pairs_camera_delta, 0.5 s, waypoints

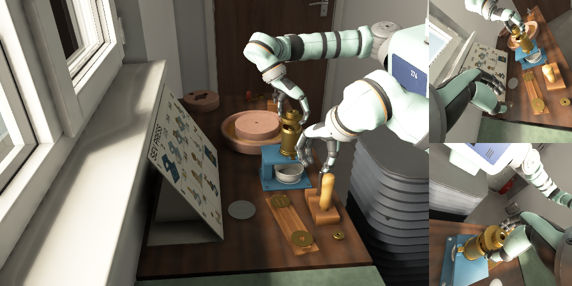R 214 -73 964, 5 85 52, 77 30 -56, 53, tips 13 7 105, 18 73 105, 3 72 105. L 206 42 700, 5 85 52, 60 39 -70, 25, tips 13 -20 104, 18 -58 105, 3 -58 105. Base. Camera 661, -5 -85 -52

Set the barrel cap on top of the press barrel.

R: position x=+1 y=+15 z=+10 rotation rx=-0.6 ry=+0.1 rz=-0.1 grip=-15 thumb thumb_x=+1 thumb_y=+22 thumb_z=-3 index index_x=-1 index_y=-15 index_z=-2 middle middle_x=+1 middle_y=-6 middle_z=-1 | L: position x=+0 y=+0 z=+0 grip=+1 thumb thumb_x=+0 thumb_y=-1 thumb_z=+0 index index_x=+1 index_y=-1 index_z=+0 middle middle_x=+0 middle_y=+0 middle_z=+0 | base forward=+0 left=+0 turn_left=+0.0
